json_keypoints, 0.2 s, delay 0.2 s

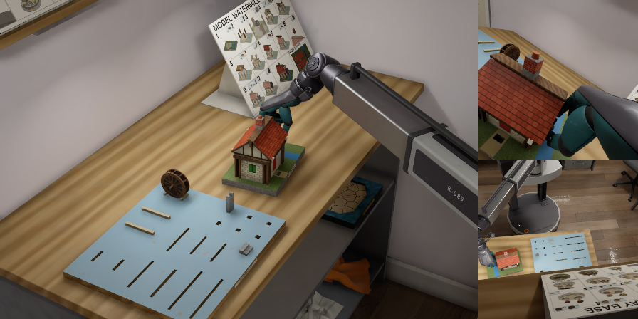R 664 -521 928, 5 21 -98, 99 -14 2, 13, tips 15 25 122, 15 71 123, 6 36 85, -8 32 78, -18 32 69. Base. Camera 345 1084 1954, 20 -80 -56, -97 -24 -2
{"arm": {"points": [657.9, -546.3, 1044.9, 647.3, -518.2, 927.6, 680.1, -522.9, 928.1], "thumb": [15.4, 25.0, 122.4], "index": [15.2, 70.5, 122.8], "middle": [6.5, 35.8, 85.1], "ring": [-8.4, 31.5, 77.6], "little": [-17.9, 31.6, 69.0]}, "base": [0.0, 0.0, 0.000]}

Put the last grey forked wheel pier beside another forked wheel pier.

{"arm": {"points": [657.5, -547.9, 1131.1, 646.8, -519.7, 1013.8, 679.7, -524.4, 1014.4], "thumb": [15.2, 24.8, 122.4], "index": [15.4, 70.2, 122.8], "middle": [6.4, 36.4, 86.6], "ring": [-8.4, 31.5, 77.5], "little": [-17.7, 32.2, 70.6]}}
